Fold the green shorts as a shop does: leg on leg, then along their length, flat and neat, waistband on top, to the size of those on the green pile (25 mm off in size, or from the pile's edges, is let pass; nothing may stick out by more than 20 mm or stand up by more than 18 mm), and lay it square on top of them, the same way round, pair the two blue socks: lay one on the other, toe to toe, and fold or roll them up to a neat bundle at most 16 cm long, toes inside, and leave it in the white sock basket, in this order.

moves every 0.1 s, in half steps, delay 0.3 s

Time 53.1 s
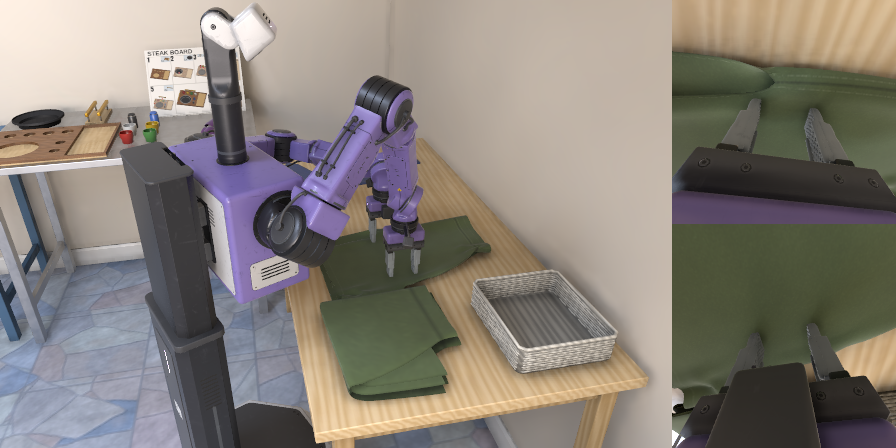C529 R545700547500600500598500518055e527575504 L537700591500600500598500518055e463642631

R500508500
hold
hold
hold
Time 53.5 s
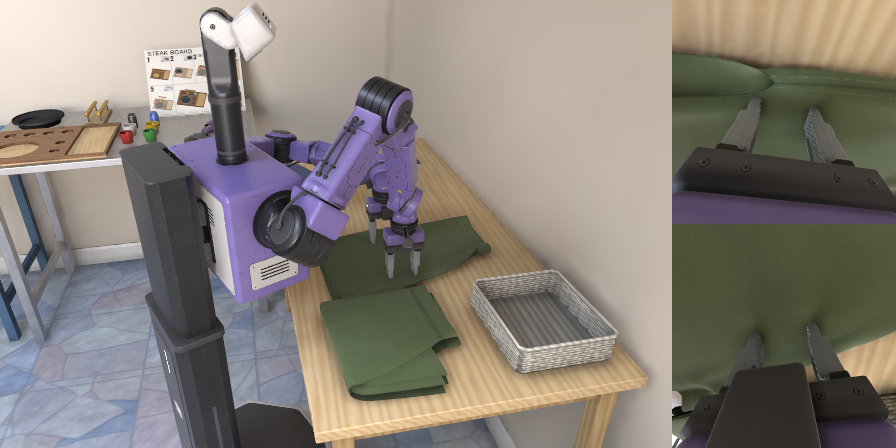C529 R545701547500600500598499518055e528575504 L537701591501600501598499518055e463643631

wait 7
R500506500500500500493 L500508500500500500493
hold
L500506500500500500493
R500506500499500501493
L501508501499500501493
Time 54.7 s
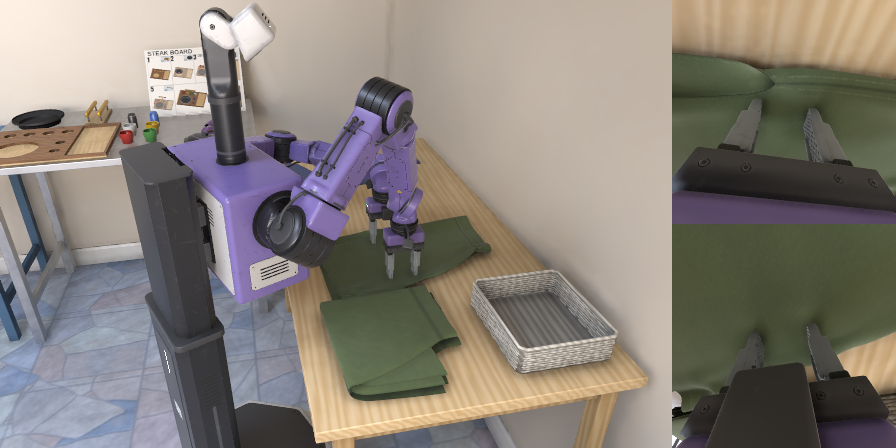C529 R545701547500600500598499518053e528575504 L537701591500600501598499518048e463643630

R503506500500500500493
L500508500499500501493
R503508500500500500493
L499508501500500500493
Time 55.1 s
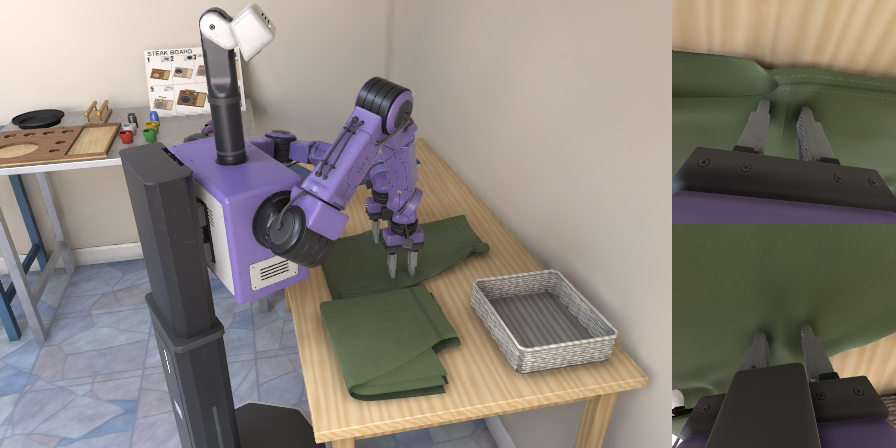C529 R545701547500600500598500518042e528575504 L536701591501600501598499518035e463643631

R500506500499500501493
L500508503501500501493
R500506500500500500493
R500508500 L501508501501500501493
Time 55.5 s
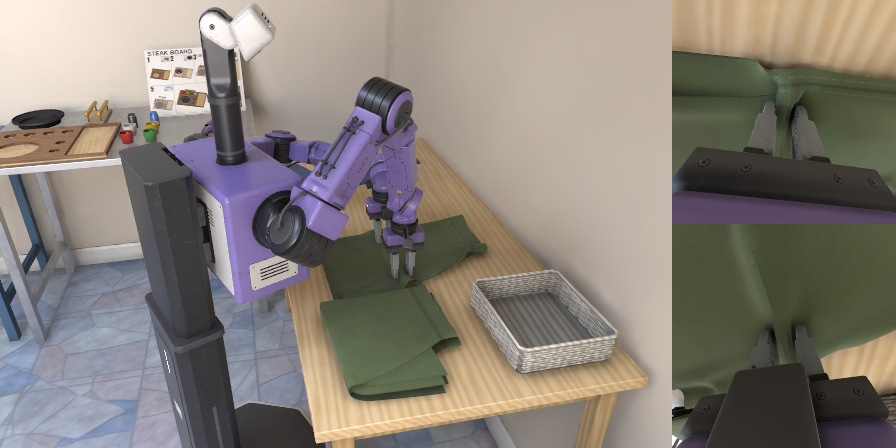C529 R545701547500600500598500518029e528575504 L537701591501600500598499518023e463643631

R501508499500500500493
L501508501500500500495
R501508499499500501495
L501508501499500501497
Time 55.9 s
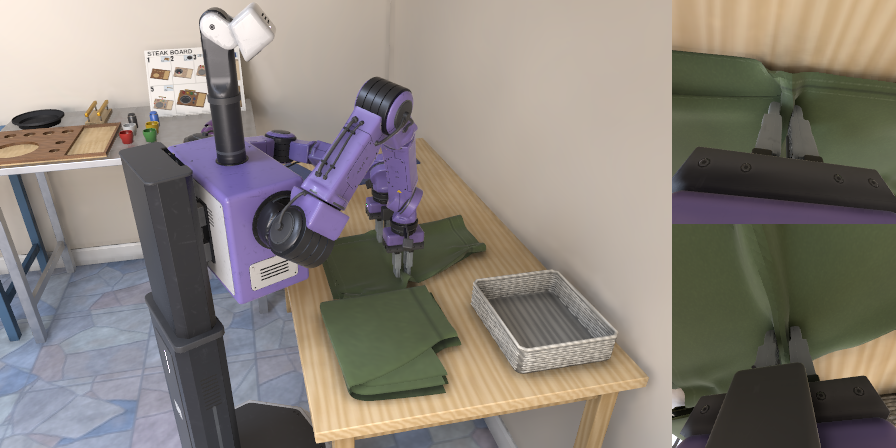C529 R545701547501600500598499518017e528575505 L536701591501600500598499518013e463643631

hold
R503506500 L501510501500500503497
R503508500500500500496 L501510501501500501497
L501508501501500501497
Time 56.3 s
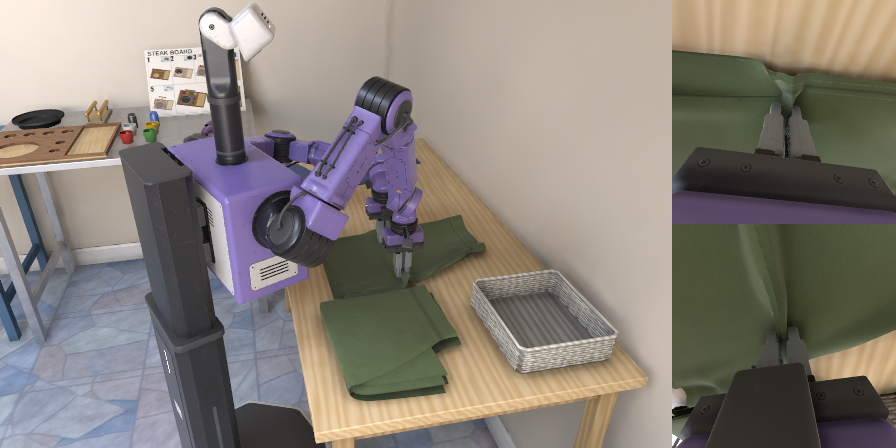C529 R545700547501600500598499518012e528575504 L536701591501600500598499518010e463643631

R501508499 L501508501500500500497
L501508501500500500497
L500510503499500501497
L501510501499500501497
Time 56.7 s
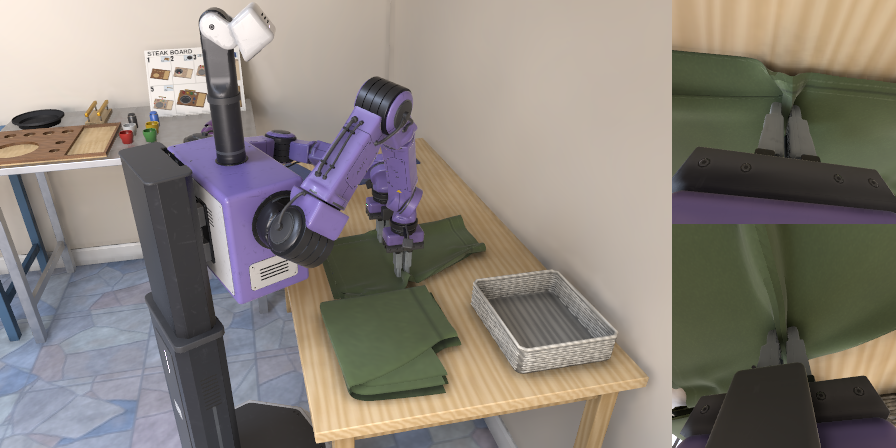C529 R545700547501600501598499518012e528575504 L536701591501600501598499518009e463643630

R503506500
L501508501
R503508500 L500508503501500501500
R501508499499500501492
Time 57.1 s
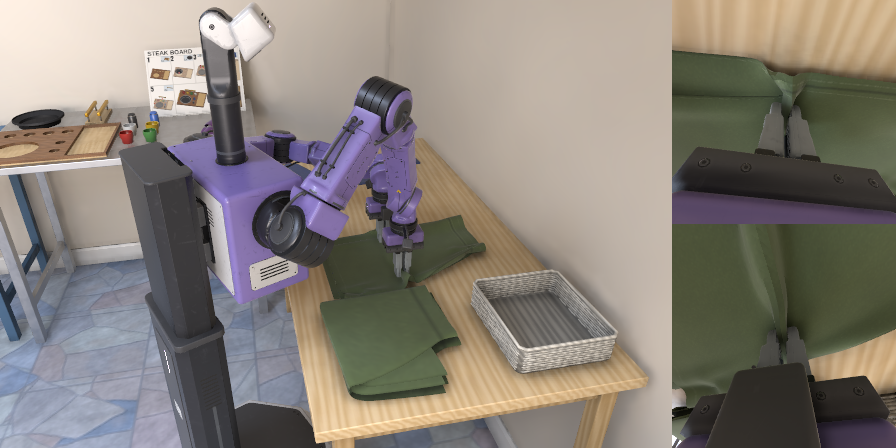C529 R545700547501600501598499518011e527575504 L536701591501600500598499518009e463643631

L501510501
R501508499499500501496
hold
L501508501
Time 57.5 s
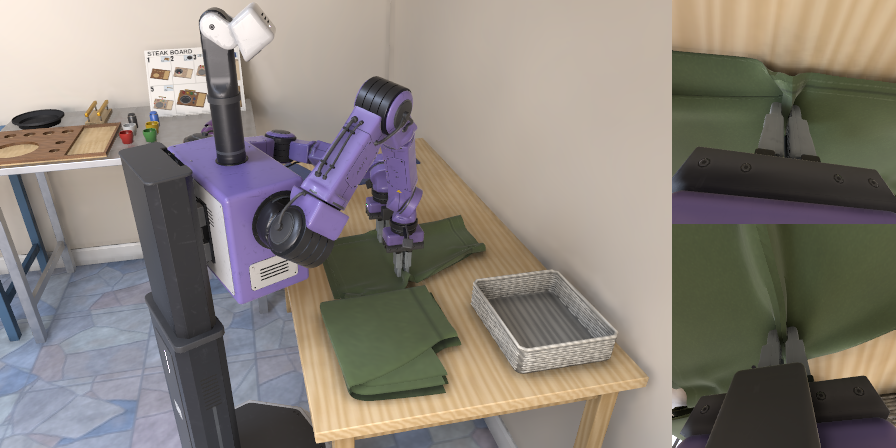C529 R545700547501600501598499518010e528575504 L536701591501600500598499518009e463643631

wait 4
R501494501 L500496503
R501480504 L500482506
R501458507 L500460508499498501497
R498440510497500500500 L500438511500498500497
R497426511 L498424510
R497424511499500499500 L497420511
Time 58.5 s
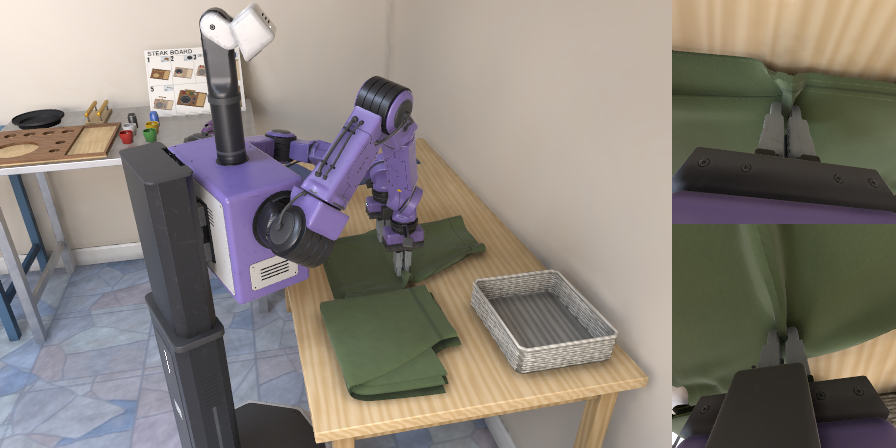C529 R545699547500600500598500518010e527575504 L536700591500600500598500518009e463642631

R497424511500500497500 L498422513500500497500
R498424510500500494500 L500422511500500494500
R498422510500500492500 L498422510500500492497
R497422508500500492500 L497420508502500490500
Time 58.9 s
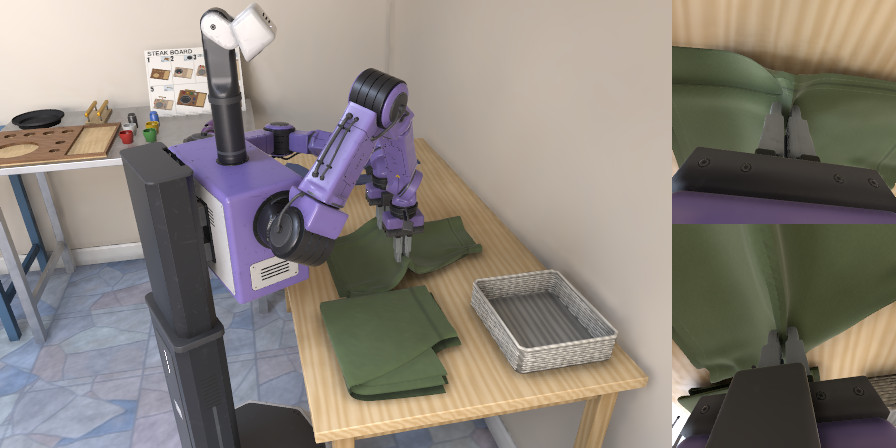C529 R545688549501600500598500518010e524569499 L536689592500600500598500519009e463636632

R498422507500502492500 L497420508502500490500
R500424506502500490500 L498422507502500490500
R501422504503496486500 L498424504503496486500
R504422502505492479500 L496422501505492479500
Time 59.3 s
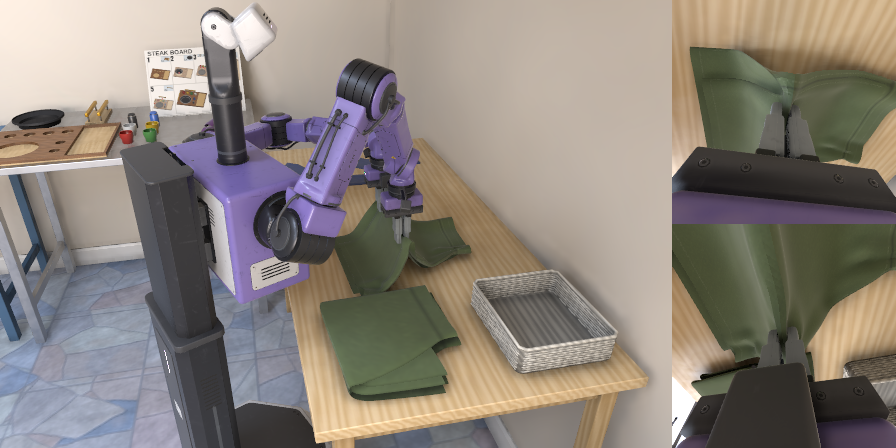C529 R544676551505600500598495518010e518564494 L536676594504600501598496519008e461630634

R507420502505488473500e443474460 L494420500507488475500
R510422502505486470500e458480452 L492420497507486472500
R513424502507486469500e487488441 L490424498507484469500
R517430503507486469500e514496433 L490428495507484469500
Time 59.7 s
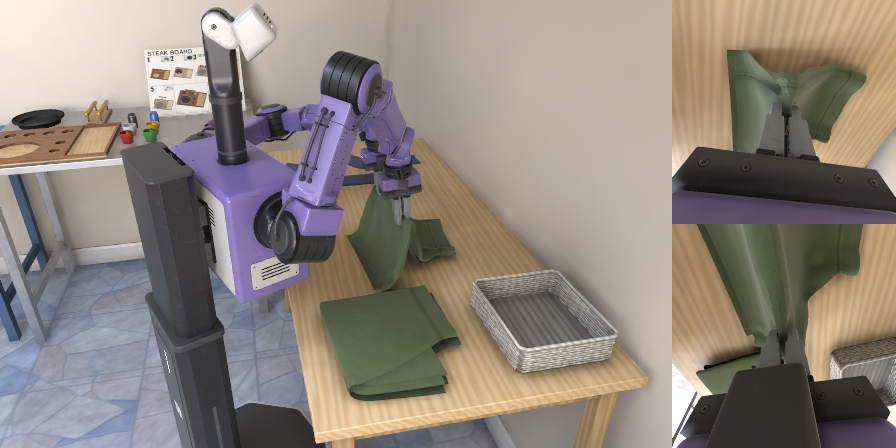C529 R545663552512599502597488520010e510559488 L536663595512599502597487520008e458624636

R520436504508484471500e529502429 L490436495508484471500
R518442502510482472500e537508431 L490442495511482474500
R518446502511480474500e535510432 L490448495512480475500
R517450503512480475500e533514436 L489450494512480475500
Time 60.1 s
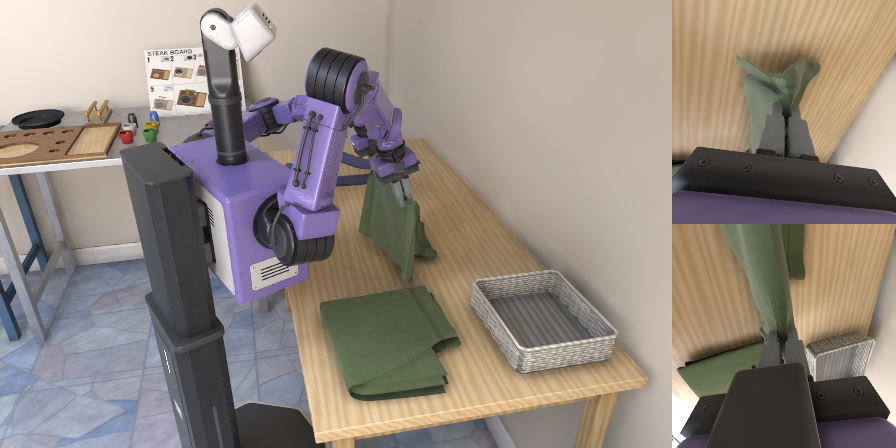C529 R546650552528596508592471526010e506556478 L534650595529595508591470527008e454621638

R517454503512480475500e532516440 L488452490512478475500
R518456502512480475500e530520442 L489456488512478475500
R518460502512478475500e528520444 L489460485514478476500
R518462502512478475500e526522446 L489462485512478478497
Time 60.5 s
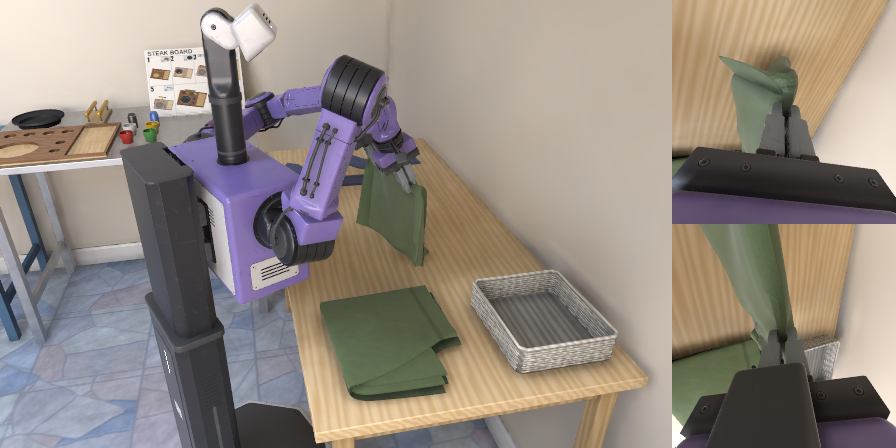C529 R550640553541589518583455534010e512558467 L533641594541589518582455534008e452617639

R518466502512478475500e524522450 L488466484512478478500
R518470502511480476500e530526453 L488470484511478476500
R515478502511482479500e530528459 L488478484511482479500
R514486501508486485500e527526467 L491484487509486483500
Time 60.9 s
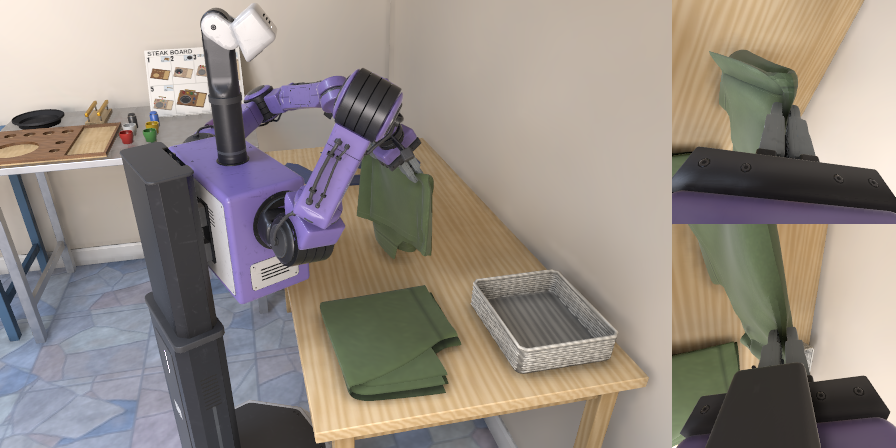C529 R553634553550581530571442540009e517561458 L531634592550581530571441540008e452612638

R508492500505492490497e518516478
Re509508489
hold
R499498501501500499497
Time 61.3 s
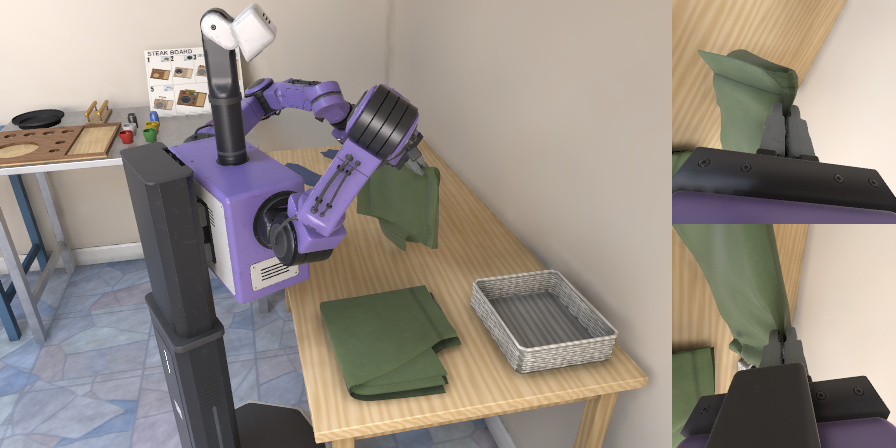C529 R555630553556572541559431543008e522566451 L529630589555572541558431543007e454607636

hold
hold
hold
L499498501499498499500
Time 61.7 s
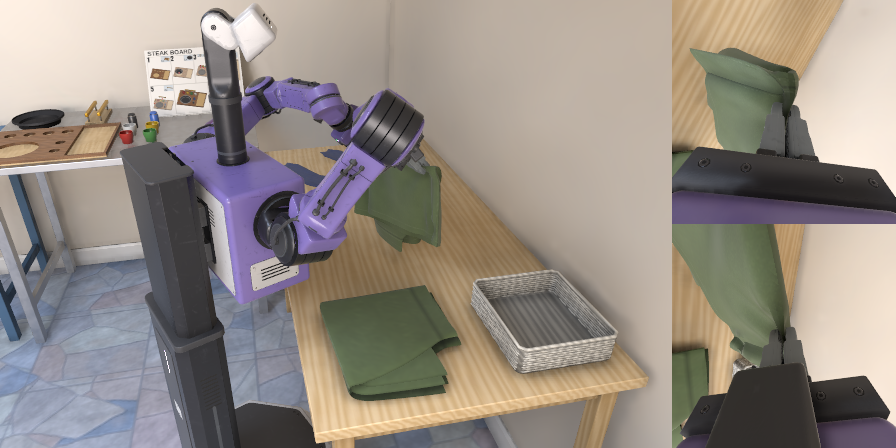C529 R556629554556571542557430543007e524567450 L529629589556571543557430543007e454606635

hold
hold
L499500499501500499500
hold
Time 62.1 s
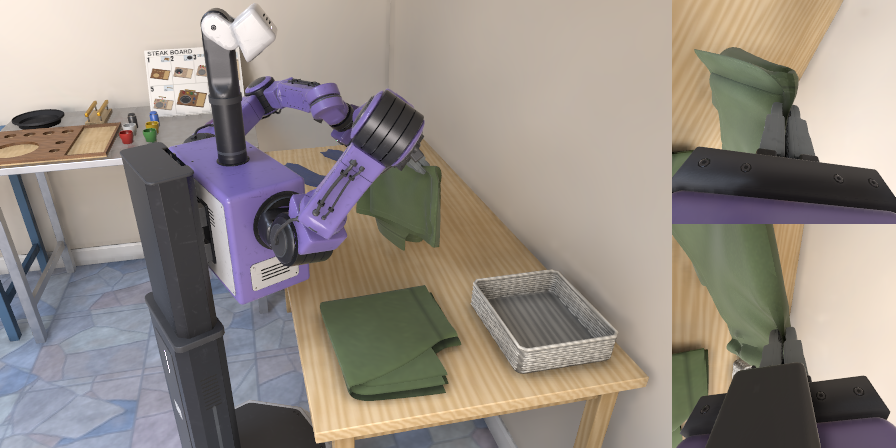C529 R556629554556571543557429542007e524567449 L529629589556571542557430543007e454606635

hold
hold
hold
hold
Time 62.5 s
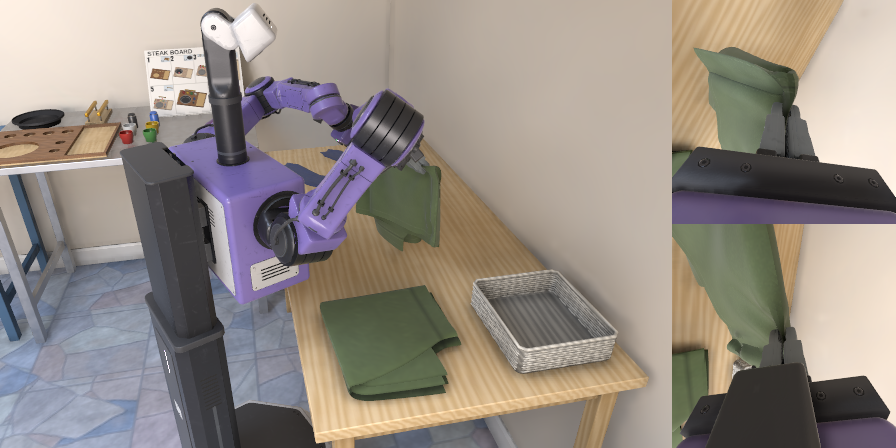C529 R556629554556571543557429542007e524567449 L529629589556571543556429543007e454606635

hold
hold
hold
hold
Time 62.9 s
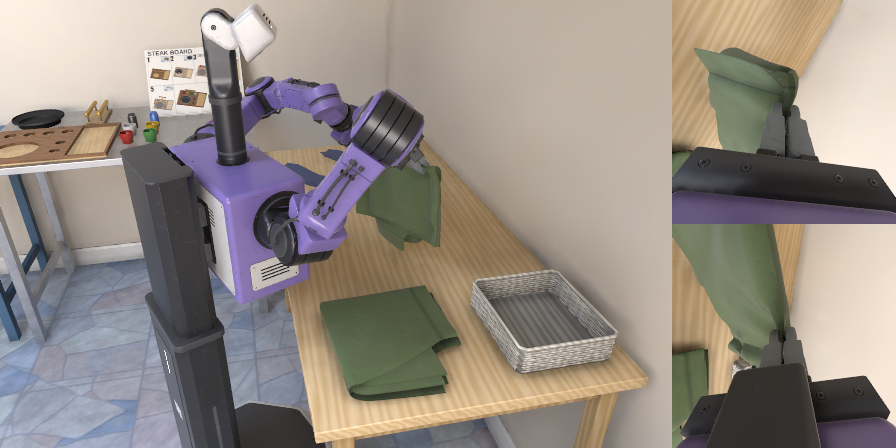C529 R556629554556571543557429542007e524567449 L529629589556571543556429543007e454606635

hold
hold
hold
hold
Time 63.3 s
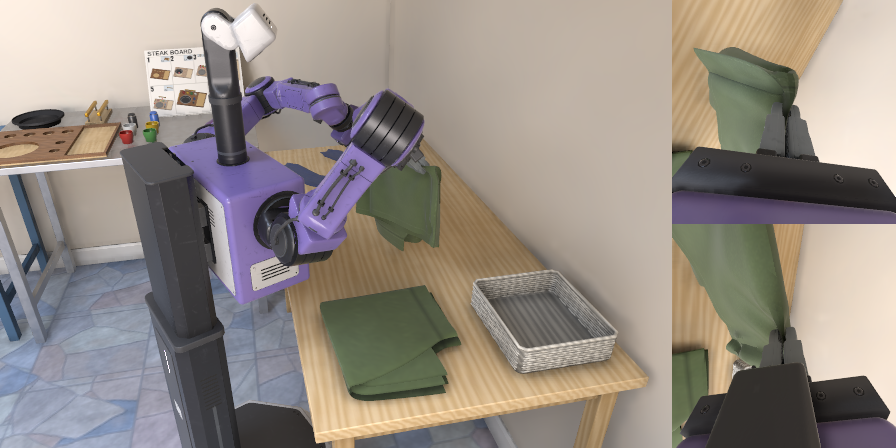C529 R556629554556571543557429542007e524567449 L529629589556571543556429543007e454606635

hold
hold
hold
hold
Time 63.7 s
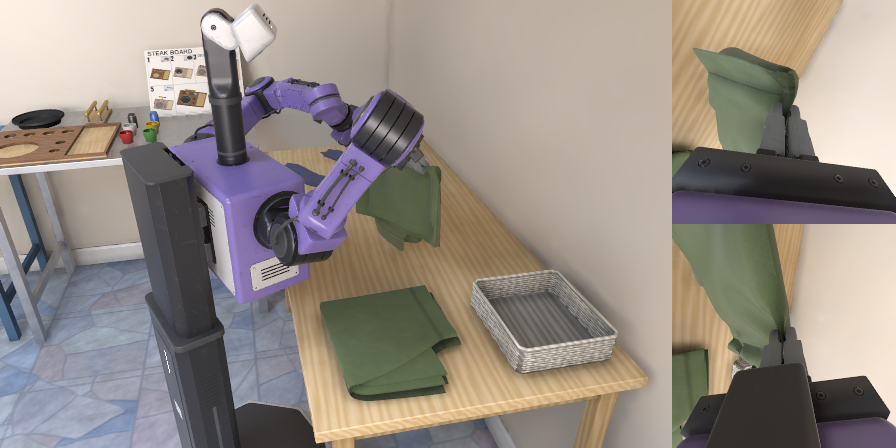C529 R556629554556571543557429542007e524567449 L529629589556571543556429543007e454606635

hold
hold
hold
hold
